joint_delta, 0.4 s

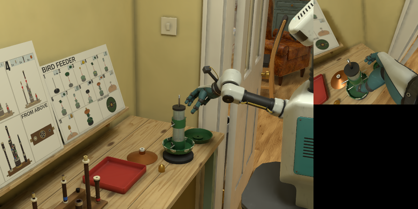R joints 8 58 113 30 -65 92, 533 -454 995, 52 34 -78, 56 -83 0, 80, tips 15 -1 125, 24 94 125, 6 94 126, -10 40 66, -21 39 60. Torso joints 319. Base. Camera -52 1034 1623, 42 -83 -36, -89 -45 0

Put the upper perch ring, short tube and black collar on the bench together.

R509483494493493486501t500500500i500501500m500501500r500500499l501500499 B500500500
